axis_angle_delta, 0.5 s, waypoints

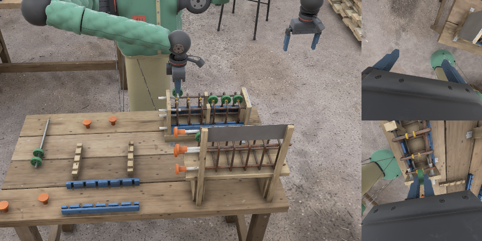R 662 86 236, -1 -1 -100, 100 -6 0, 11. L 556 606 329, 0 0 -100, 0 -100 0, 110. Base. Camera 1837 -66 1154, -73 10 -68, 13 99 2

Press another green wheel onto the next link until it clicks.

right position: 0.3 9.1 -1.0; rotation: 0.60 -0.29 0.74 1.0; gripper: 0.0
left position: 0.0 0.0 0.0; rotation: 0.65 -0.76 0.06 0.1
base: 0.0 0.1 0.0
